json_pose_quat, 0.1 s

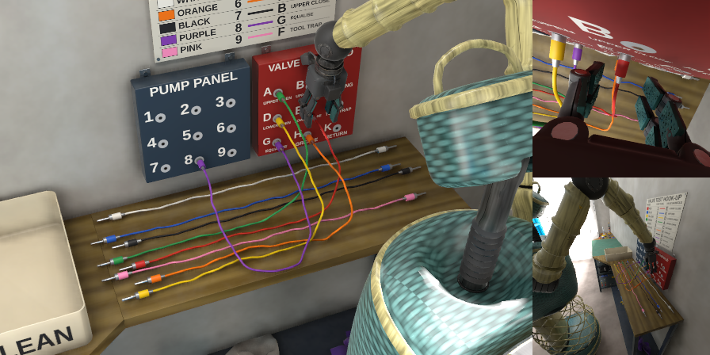R 780 -254 1020, 21 -4 -98, -17 -99 0, 56. Base. Camera -369 601 2007, 65 -40 -64, -52 -86 1
{"arm": {"position": [0.780, -0.254, 1.020], "rotation": [0.012, 0.990, -0.085, 0.109], "gripper": 0.056}, "base": [0.000, 0.000, 0.000]}

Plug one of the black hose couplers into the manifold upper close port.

{"arm": {"position": [0.757, -0.271, 1.033], "rotation": [0.015, 0.984, -0.144, 0.102]}}
